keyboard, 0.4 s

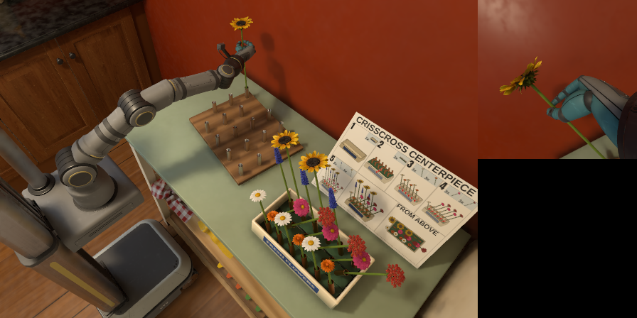R 9 742 1068, -20 16 97, 98 -5 21, 1, tips 13 29 104, 13 49 106, 5 36 62. Base. Camera 1017, -1 81 58, 100 1 0

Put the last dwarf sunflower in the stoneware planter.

> r6 w1 x1 thumb 1 3 -1 index 1 -5 -1 middle 0 0 -3
